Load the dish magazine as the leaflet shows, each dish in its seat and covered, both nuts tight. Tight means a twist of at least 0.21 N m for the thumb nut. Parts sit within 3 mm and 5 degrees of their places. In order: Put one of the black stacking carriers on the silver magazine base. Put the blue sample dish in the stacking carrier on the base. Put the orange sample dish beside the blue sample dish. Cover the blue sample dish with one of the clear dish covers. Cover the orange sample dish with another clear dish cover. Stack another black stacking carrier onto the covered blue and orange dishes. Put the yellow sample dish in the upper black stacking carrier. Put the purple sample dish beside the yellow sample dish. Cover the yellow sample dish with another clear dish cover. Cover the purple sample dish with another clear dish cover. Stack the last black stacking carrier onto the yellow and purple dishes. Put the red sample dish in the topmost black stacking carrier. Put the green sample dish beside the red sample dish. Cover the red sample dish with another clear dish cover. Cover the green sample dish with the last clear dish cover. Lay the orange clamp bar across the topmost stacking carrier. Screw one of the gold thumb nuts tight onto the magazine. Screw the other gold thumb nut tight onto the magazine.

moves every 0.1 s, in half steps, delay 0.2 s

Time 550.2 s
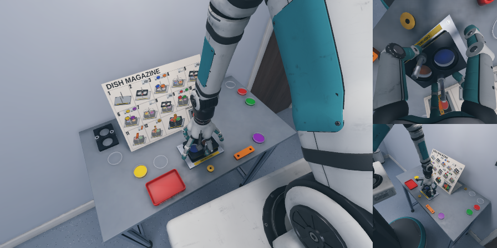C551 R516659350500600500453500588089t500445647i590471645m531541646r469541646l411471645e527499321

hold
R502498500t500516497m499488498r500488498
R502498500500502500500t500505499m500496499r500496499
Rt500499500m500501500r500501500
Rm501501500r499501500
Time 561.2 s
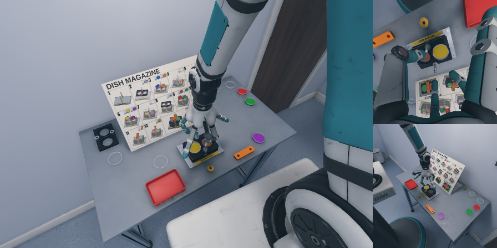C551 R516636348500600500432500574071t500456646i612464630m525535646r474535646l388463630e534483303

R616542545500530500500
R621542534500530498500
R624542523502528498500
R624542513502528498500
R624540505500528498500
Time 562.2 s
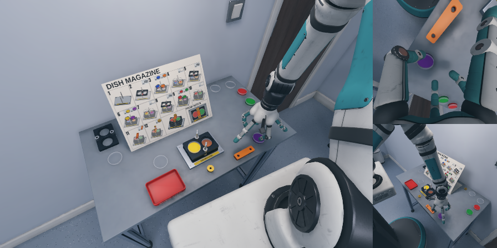C551 R578655363499600500477500597071t500456646i612464630m525535646r474535646l388463630e568499323

hold
hold
hold
hold
hold
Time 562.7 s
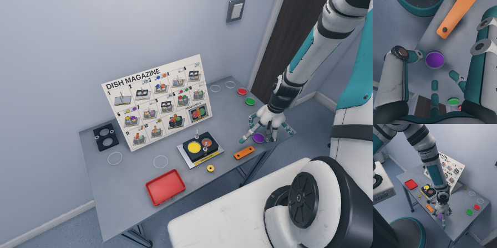C551 R584658363500600500482500598071t500456646i612464630m525535646r474535646l388463630e572502325

hold
R500498496
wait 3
R500510498
R500520498
R500530500
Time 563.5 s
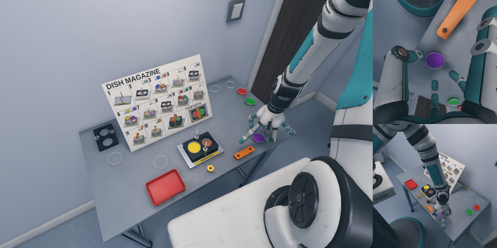C551 R584659362500600500482500598071t500456646i612464630m525535646r474535646l388463630e572502325

R500532500
R500526498
R500516498
R500508498
hold
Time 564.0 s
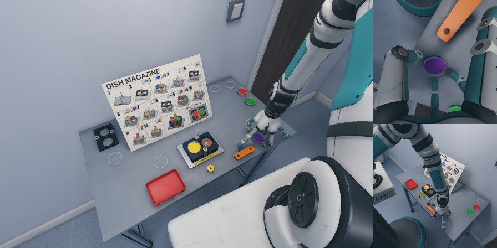C551 R583666363500600500482500598071t500456646i612464630m525535646r474535646l388463630e573507329

hold
Rt500505501m498497501r502497501
Rt500505502
Rt500505501
Rt500507500m498497501r502497501
Rt500508499m498497500r502497501
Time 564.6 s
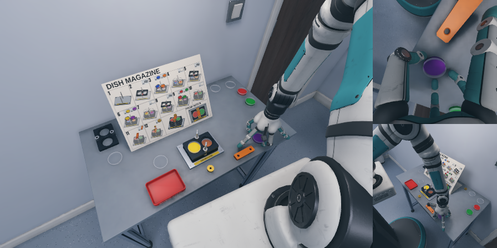C551 R583667363500600500482500598065t500460647i612464630m524533647r476533647l388463630e573508330

Rm497496500
Rt500504500m497496500r503496500
Rm497496499r503496499
Rm497496499r503495499
Rm497495499r504495499
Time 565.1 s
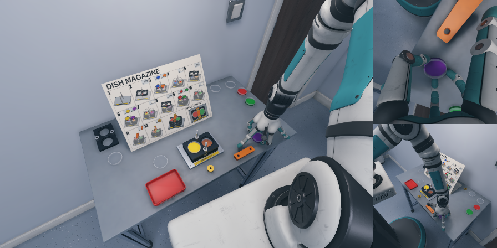C551 R583667363500600500482500598052t500469647i612464630m521528647r479529647l388463630e573508330

hold
Rt500503499m497496500r504496499
R500496498t500504498m495496499r505496498
R500484498t500505497m494496498r506495498
R500472496t500507497m493496498
R500466498
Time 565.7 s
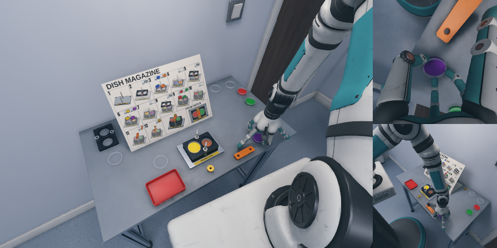C551 R583667363500600500482500598049t500468647i612464630m520526648r480527647l388463630e573508330

R500466498
R500478498
R500492498
hold
hold
